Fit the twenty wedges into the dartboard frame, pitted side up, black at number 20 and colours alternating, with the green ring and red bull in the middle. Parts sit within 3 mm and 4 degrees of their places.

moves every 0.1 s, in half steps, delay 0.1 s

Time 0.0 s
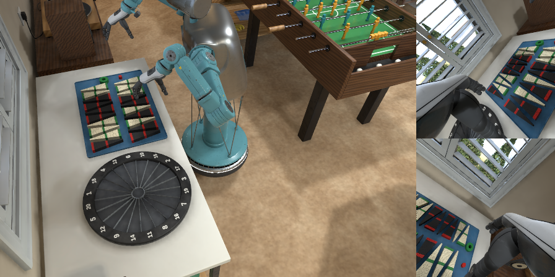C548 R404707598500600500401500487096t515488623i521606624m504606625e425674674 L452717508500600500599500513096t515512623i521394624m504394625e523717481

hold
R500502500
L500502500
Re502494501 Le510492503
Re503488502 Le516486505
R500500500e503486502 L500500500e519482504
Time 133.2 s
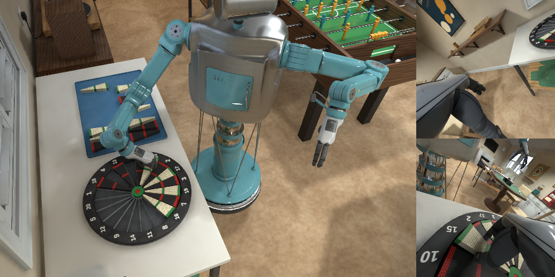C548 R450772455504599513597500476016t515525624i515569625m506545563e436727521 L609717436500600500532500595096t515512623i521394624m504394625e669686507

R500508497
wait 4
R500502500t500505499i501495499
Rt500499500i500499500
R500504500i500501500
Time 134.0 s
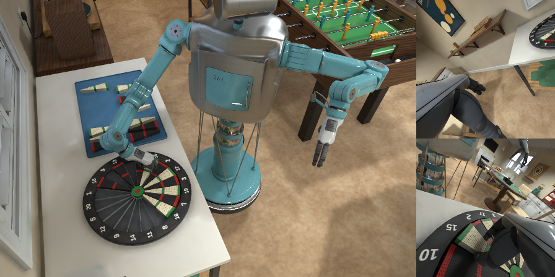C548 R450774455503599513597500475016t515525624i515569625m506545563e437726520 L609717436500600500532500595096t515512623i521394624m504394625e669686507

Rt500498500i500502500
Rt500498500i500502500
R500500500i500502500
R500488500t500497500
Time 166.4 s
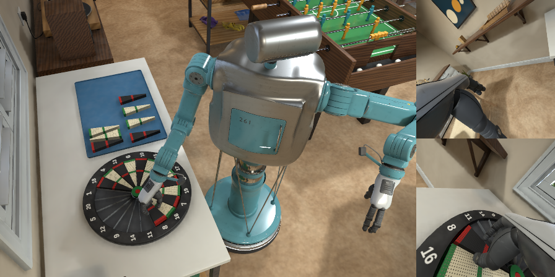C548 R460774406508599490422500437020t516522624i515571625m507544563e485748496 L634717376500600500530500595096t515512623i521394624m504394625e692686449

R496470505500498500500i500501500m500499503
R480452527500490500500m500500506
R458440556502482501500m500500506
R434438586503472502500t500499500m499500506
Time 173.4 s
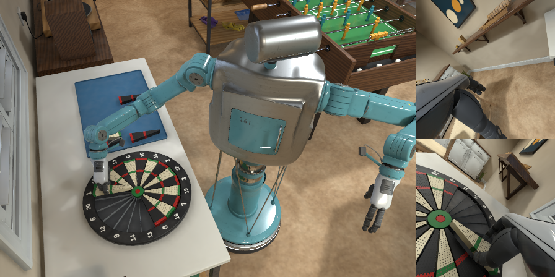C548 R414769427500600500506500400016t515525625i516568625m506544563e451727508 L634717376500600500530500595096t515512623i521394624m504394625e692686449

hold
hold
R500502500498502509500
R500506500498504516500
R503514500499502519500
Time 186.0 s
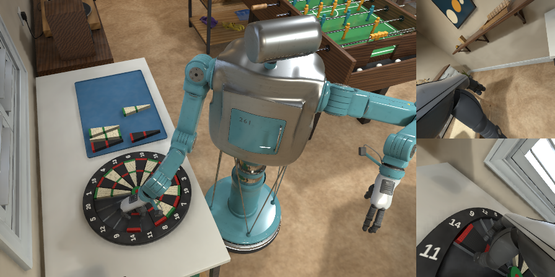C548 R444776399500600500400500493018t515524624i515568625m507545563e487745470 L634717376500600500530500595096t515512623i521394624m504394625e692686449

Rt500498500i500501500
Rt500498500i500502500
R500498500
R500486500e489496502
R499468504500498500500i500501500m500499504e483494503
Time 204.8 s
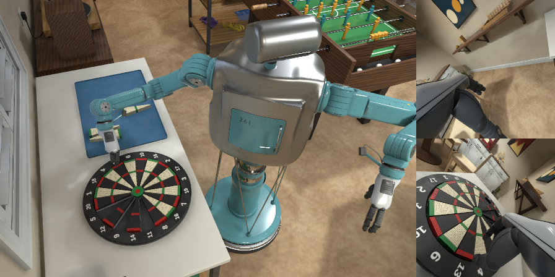C548 R417762461492600497536500407022t515521624i516572626m506544573e461725530 L634717376500600500530500595096t515512623i521394624m504394625e692686449

R500498642504498495500
R500502642
R500506642501500496500
R500506642502500494500
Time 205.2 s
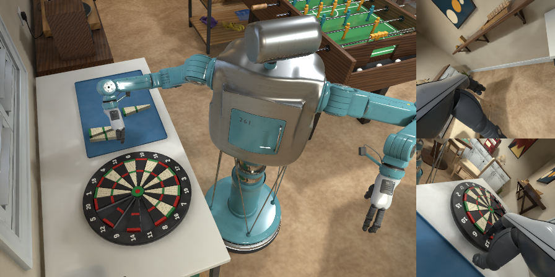C548 R417762490494600498537500407022t515521624i516572626m506543574e470722542 L634717376500600500530500595096t515512623i521394624m504394625e692686449

R502508643504498495500
R502510643
R501512640502498497500
R500514639504500495500
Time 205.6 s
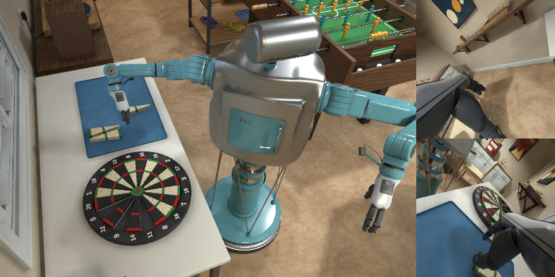C548 R418763520497600498538499408022t515521624i516572626m506543574e476716550 L634717376500600500530500595096t515512623i521394624m504394625e692686449

R500518632
R502530608502500497500
R502540581
R502542544
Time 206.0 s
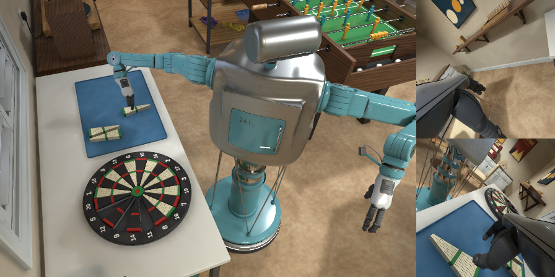C548 R418766546500600499538499408022t515521624i516572626m506543574e472709552 L634717376500600500530500595096t515512623i521394624m504394625e692686449

R501538516
R500524503
hold
hold
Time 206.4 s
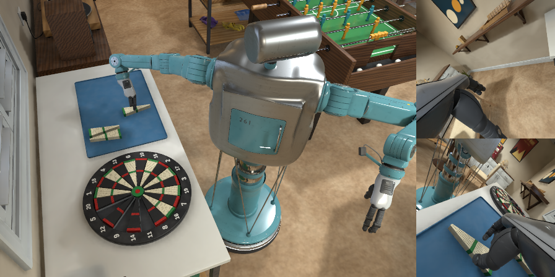C548 R419774552500600499539499408022t515521624i516572626m506543574e469710550 L634717376500600500530500595096t515512623i521394624m504394625e692686449

hold
hold
R498518499
R495532496
R496526495
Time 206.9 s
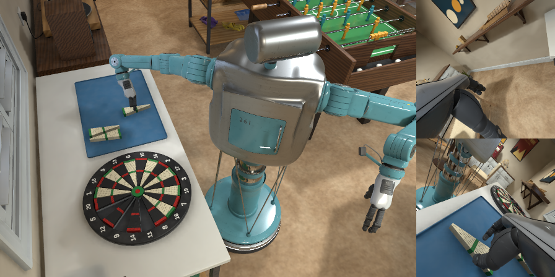C548 R419775552500600500538500408022t515521624i516572626m506543574e468710550 L634717376500600500530500595096t515512623i521394624m504394625e692686449

hold
hold
hold
R499502502t500503500i500495499
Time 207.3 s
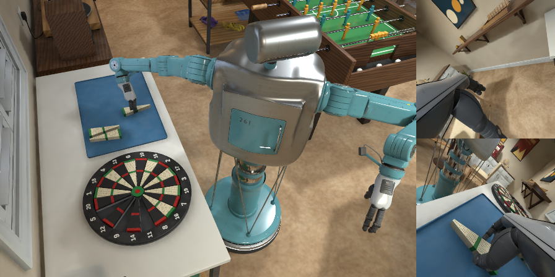C548 R418778551500600500539500408022t515521624i516572626m506543574e467711548 L634717376500600500530500595096t515512623i521394624m504394625e692686449

Rt500505500i500493499
hold
Rt500501500i500499500
Rt500504499i500496499m500500499
Rt501508498i501492498m500500497
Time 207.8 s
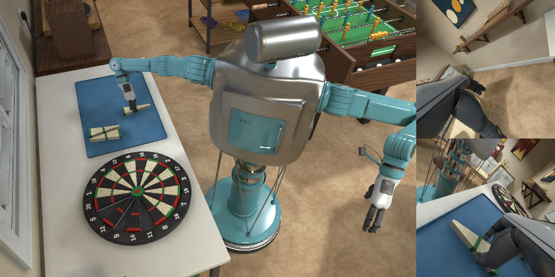C548 R418778551500600500538500408017t515523624i515568625m506544574e466711548 L634717376500600500530500595096t515512623i521394624m504394625e692686449

Rt500509498
Rt500509498i501491498m500500497
Rm500500497
R500498500m500500497
R500486500m500500497
R501470498
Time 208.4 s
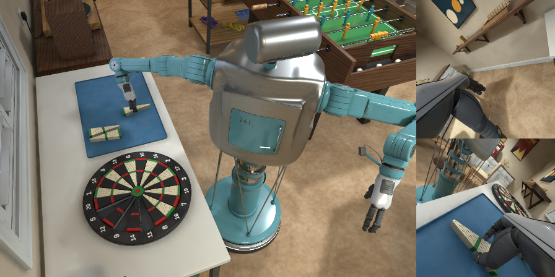C548 R418778551500600500538500408016t515524624i515568625m506544569e466711548 L634717376500600500530500595096t515512623i521394624m504394625e692686449

R502444487m500500497
R502428467500498500500
R513442428500496500500m500500497
R523470391500494500500
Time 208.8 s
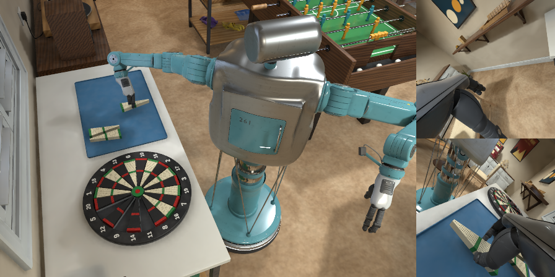C548 R418766546500600500539500408016t515524624i515568625m507544565e471709552 L634717376500600500530500595096t515512623i521394624m504394625e692686449

R529490370498492499500
R527498366498492499500m500501499
R524500363498492499500
R522500362498492499500
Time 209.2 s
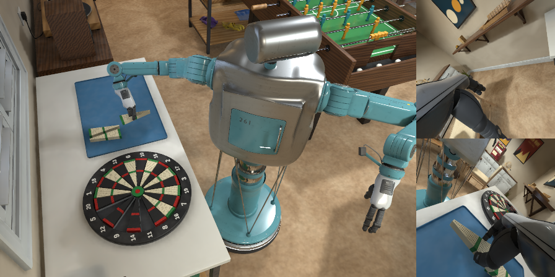C548 R424764520500600501544501410017t515524624i515568625m507544563e478716551 L634717376500600500530500595096t515512623i521394624m504394625e692686449

R519502363497492500500
R514502363497492500500
R509500363497492498500
R505500362498492499500
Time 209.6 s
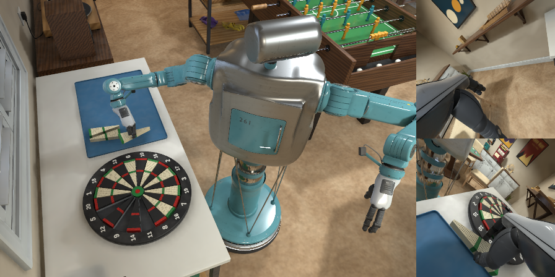C548 R427764491500600501550501413017t515524624i515568625m507545563e474722544 L634717376500600500530500595096t515512623i521394624m504394625e692686449

R502500362497492500500
R496500363497492500500
R492500362498492499500
R486500363500492500500
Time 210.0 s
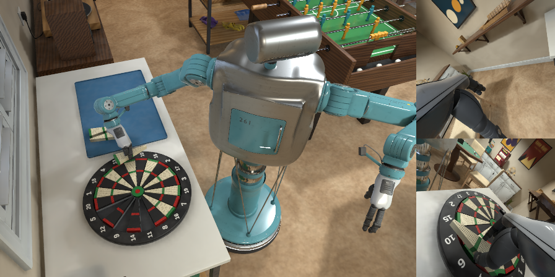C548 R427764463501600501555500416017t515524624i515568625m507545563e462725532 L634717376500600500530500595096t515512623i521394624m504394625e692686449

R484500364499494502500
R479500363499494502500
R476500363497492500500
R476502368497492500500
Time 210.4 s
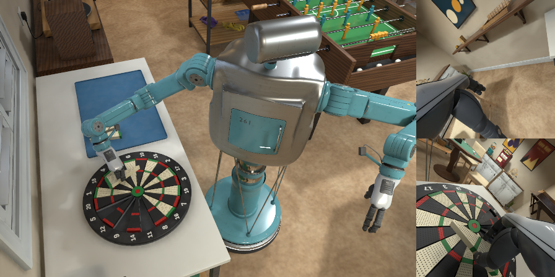C548 R424764434501600501559500420017t515524624i515568625m507545563e448724511 L634717376500600500530500595096t515512623i521394624m504394625e692686449

R479508383499494502500
R485516402498496503500
R489524440498498503500
R493528475
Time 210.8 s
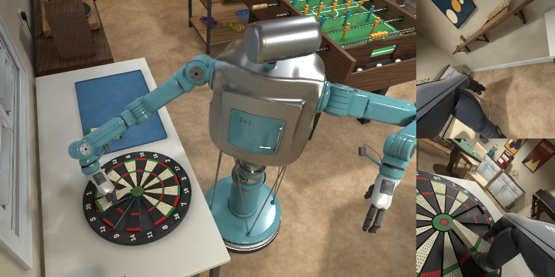C548 R420766411501600500563500422017t515524624i515568625m507545563e443721486 L634717376500600500530500595096t515512623i521394624m504394625e692686449

R495520496
R498508499
R500502500
hold
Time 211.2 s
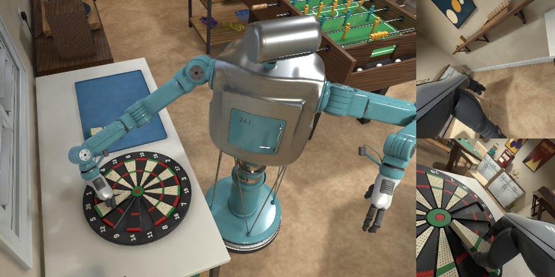C548 R420770410500600500563500422017t515524624i515568625m507545563e444722483 L634717376500600500530500595096t515512623i521394624m504394625e692686449

hold
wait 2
R502502501495500506500
R503506500489500512500
R504512501488500513500
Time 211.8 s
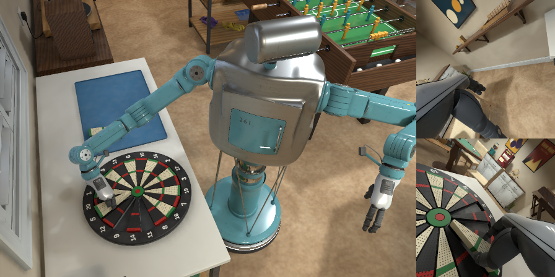C548 R420770410498600499563500422017t515524624i515568625m507545563e445722484 L634717376500600500530500595096t515512623i521394624m504394625e692686449

R506516502492500511500
R505518504495500506500
R502514504
R502508501
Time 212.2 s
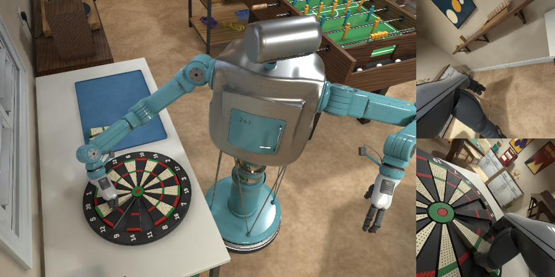C548 R421773410490599492563500422017t515524624i515568625m507545563e446725489 L634717376500600500530500595096t515512623i521394624m504394625e692686449

R502502501
hold
hold
hold
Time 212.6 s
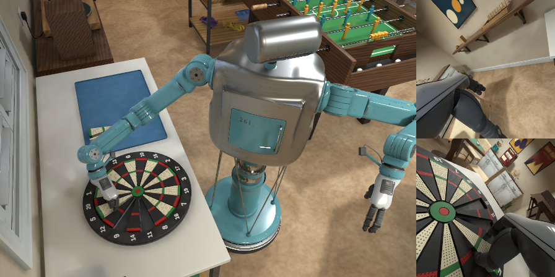C548 R421774410490599492563500422017t515524624i515568625m507545563e447725489 L634717376500600500530500595096t515512623i521394624m504394625e692686449

R500502500t501504499i501496499
R500504500t500499500i500499500
Ri500501500
Rt500499500i500502500
Rt500499500i500503500
R500502500i500502500
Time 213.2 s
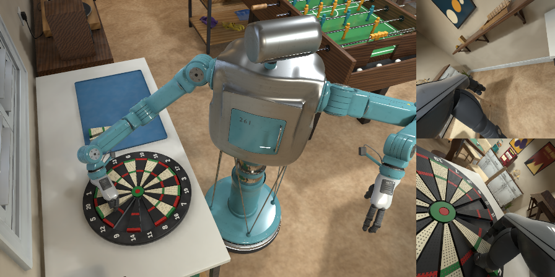C548 R421774410490599492563500422019t515523624i515569625m507545563e447725489 L634717376500600500530500595096t515512623i521394624m504394625e692686449

R500490500
R498474506500502500500t500498500
R490452530500504500500t500499500i500502500m500499504
R484438563501506498500m500499507e488484556
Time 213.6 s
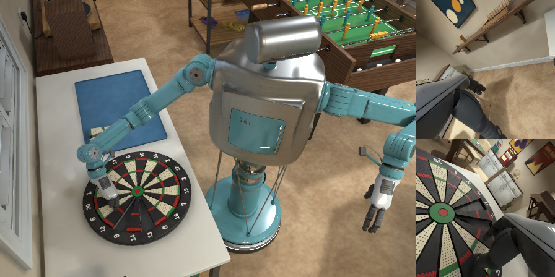C548 R421771411490599492562500422021t515522624i515570625m507545563e446725490 L634717376500600500530500595096t515512623i521394624m504394625e692686449

R474438595502508497500m500499507e491480580
R469446616504510495500m500500506e497478592
R466456627504512495500m500500504e507482592
R467464629504512495500
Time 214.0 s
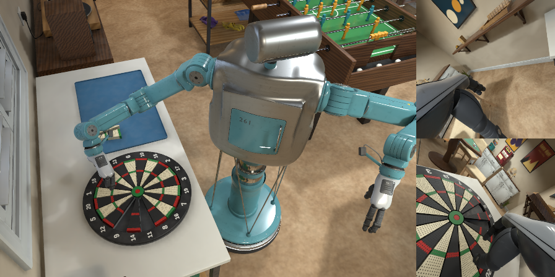C548 R416759429491599494558500418021t515521624i515572625m507543571e445721506 L634717376500600500530500595096t515512623i521394624m504394625e692686449

R467476629504512495500
R467488629505512494500m500500501
R466502631505512494500
R464512630504512495500
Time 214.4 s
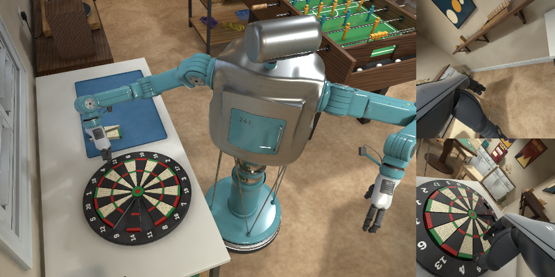C548 R410753456494600496550499414022t515521624i515572625m507543574e449719522 L634717376500600500530500595096t515512623i521394624m504394625e692686449

R466526631504512495500
R466536631504512495500
R465546628504512495500
R468552621505512496500
